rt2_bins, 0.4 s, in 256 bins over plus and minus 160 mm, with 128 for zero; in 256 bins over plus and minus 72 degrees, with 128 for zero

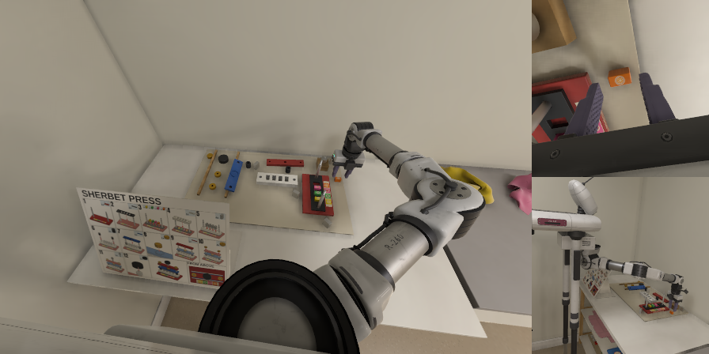R 809 -248 854, 0 0 -100, 2 -100 0, 43. Base. Head 7 50. Camera 246 9 1463, 64 8 -77, 12 -99 0

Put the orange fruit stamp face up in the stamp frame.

0 128 129 118 128 128 128 155 128 128 128 128 128
